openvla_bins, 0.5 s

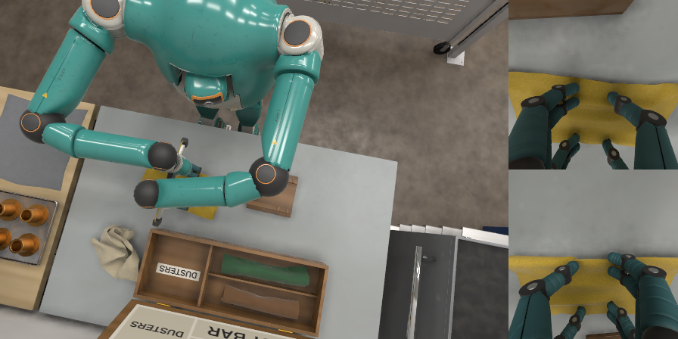R -230 4 943, 0 16 99, 96 28 -4, 42, tips 0 -30 146, 12 29 147, -12 29 147. L -258 100 929, 0 17 99, -96 -28 5, 40, tips 0 29 146, 12 -28 147, -12 -28 147. Base. Camera 1804, 0 -17 -99

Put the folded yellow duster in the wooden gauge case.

128 128 131 128 128 128 84 128 128 128 128 128 128 128 128 128 129 129 134 128 128 128 81 128 128 128 128 128 128 128 128 128 128 128 128
